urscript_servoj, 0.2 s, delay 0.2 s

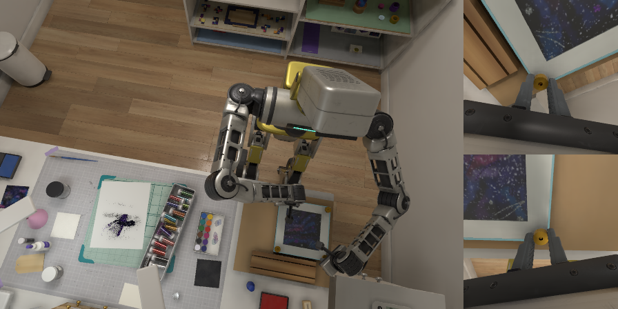R joints 95 4 -118 109 85 -62 -91, 305 23 46, 1 0 -100, 27 -96 0, 22. L joints 51 35 -52 85 58 -98 87, 494 218 46, 0 0 -100, -76 65 0, 23. Torso joints 380. Base. Camera 485 -182 1145, -30 -4 -95, -19 98 1
servoj([1.6560, 0.0750, -2.0617, 1.9001, 1.4860, -1.0889, -1.5849]) # right
rq_move(203) # right
servoj([0.8916, 0.6032, -0.9131, 1.4773, 1.0036, -1.7141, 1.5104]) # left
rq_move(202) # left
set_torso([0.380])
set_base([0.000, 0.000, 0.0000])

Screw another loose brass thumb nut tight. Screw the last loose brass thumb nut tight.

servoj([1.6273, 0.0884, -2.0309, 1.8960, 1.4772, -1.1268, -0.6536]) # right
rq_move(254) # right
servoj([0.9649, 0.6377, -1.0302, 1.4711, 1.0840, -1.6584, 0.6035]) # left
rq_move(255) # left
set_torso([0.379])
set_base([0.000, 0.000, -0.0001])
